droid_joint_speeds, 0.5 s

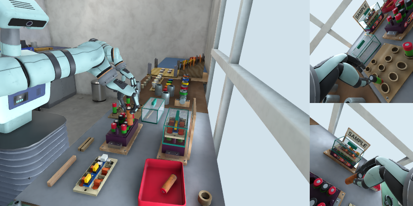R joints 109 56 -72 100 -138 93 -128, 602 -80 170, 4 14 -99, 99 -10 2, 13, tips 13 26 105, 20 52 106, 5 51 105. L joints 72 106 -51 132 98 -66 65, 469 302 110, 0 0 -100, -99 17 0, 26, tips 12 -20 105, 20 -58 106, 5 -59 105. Torso joints 160. Base. Camera 785 -607 426, -16 91 -38, 98 19 5

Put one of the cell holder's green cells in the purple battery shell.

[-0.42, 0.15, 0.28, -0.42, 0.13, -0.49, -0.02, 0.99, 0.000, 0.000, 0.000, 0.000, 0.000, 0.000, 0.000, 0.000, 0.000, -0.08, 0.03, -0.04, 0.03, -0.12, 0.14, -0.03, 0.68, 0.000, 0.000, 0.000, 0.000, 0.000, 0.000, 0.000, 0.000, 0.000, 0.001, 0.000, 0.000, 0.000]
